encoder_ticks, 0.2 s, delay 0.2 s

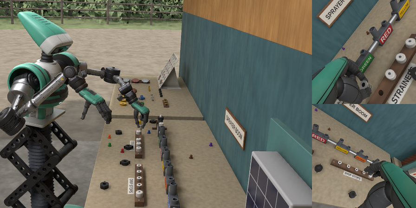R joints 28 66 11 116 67 -97 19, 449 -393 1123, 0 0 -100, 100 0 0, 96, tips 15 -12 123, 21 106 124, 4 106 125, -13 107 122, -28 104 102. L joints 81 39 -84 104 47 -69 60, 544 65 943, 2 0 -100, -98 19 -1, 2, tips 15 -33 124, 16 -58 126, 6 -44 66, -10 -41 59, -21 -40 53. Torso joints 280. Base. Camera 962 -1809 1632, -17 94 -28, 98 19 4
2367,2795,2177,3368,2811,947,2266,96,15,-12,123,21,106,124,4,106,125,-13,107,122,-28,104,102,2969,2493,1094,3233,2578,1265,2726,2,15,-33,124,16,-58,126,6,-44,66,-10,-41,59,-21,-40,53,280,0,0,2048

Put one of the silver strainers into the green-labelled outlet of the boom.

2368,2796,2178,3368,2812,946,2267,96,15,-12,123,21,106,124,4,106,125,-13,107,122,-28,104,102,3028,2418,1140,3032,2660,1278,2590,0,16,-43,122,17,-49,123,6,-44,63,-10,-41,57,-21,-41,52,279,0,0,2048
